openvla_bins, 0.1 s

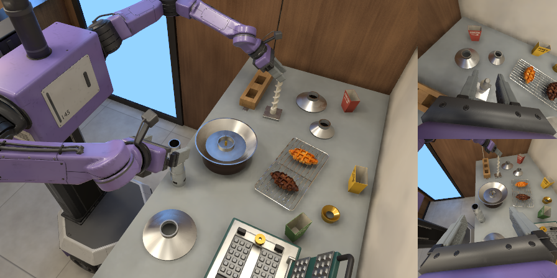R -102 19 761, 34 -13 93, 91 28 -30, 94. L 275 -246 1205, 72 54 43, -17 74 -65, 40. Base. Camera 956, 0 -66 -75

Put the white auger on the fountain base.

128 128 128 128 128 128 255 128 128 128 128 128 128 0 128 128 128
